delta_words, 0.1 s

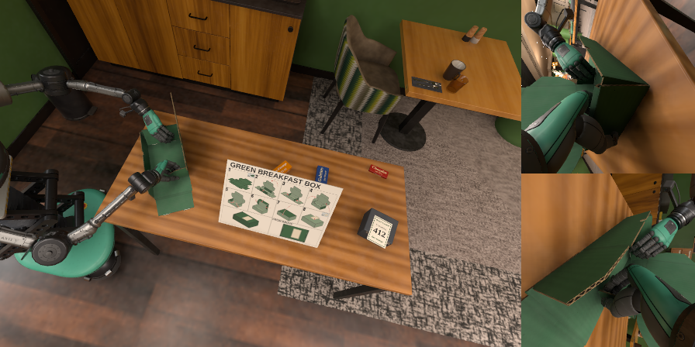R -282 1043 543, 65 75 15, -37 14 92, 0, tips 14 41 124, 23 54 126, 4 53 124, -14 51 122, -28 50 109. L -352 1034 761, 59 79 17, -23 -3 97, 39, tips 15 -24 123, 20 -82 125, 4 -75 125, -12 -73 122, -28 -75 109. Base. Camera 1065, 8 87 48, 100 -9 0

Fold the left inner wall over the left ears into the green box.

R right 2 down 6 near 2 tipleft 1t504527487i498487495m501492496r502493497l500500500 L down 3 away 6 tipaway 0 close 15t501498500i500507499m501503499r500500500l500500500 B500500500
